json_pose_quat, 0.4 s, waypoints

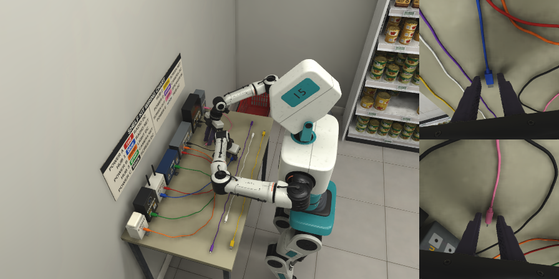R 589 -228 25, 23 27 -93, -76 65 0, 29. L 419 -150 26, -9 -35 -93, 97 -23 -1, 32. Base. Camera 82 1013 1431, 26 -64 -72, -95 -31 -6
{"right": {"position": [0.589, -0.228, 0.025], "rotation": [0.164, -0.412, 0.893, 0.076], "gripper": 0.029}, "left": {"position": [0.419, -0.150, 0.026], "rotation": [0.111, 0.772, 0.609, -0.146], "gripper": 0.032}, "base": [0.000, 0.000, 0.000]}

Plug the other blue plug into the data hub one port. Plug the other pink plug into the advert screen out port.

{"right": {"position": [0.589, -0.228, 0.016], "rotation": [0.165, -0.411, 0.893, 0.076]}, "left": {"position": [0.419, -0.150, 0.017], "rotation": [0.111, 0.772, 0.609, -0.145]}}
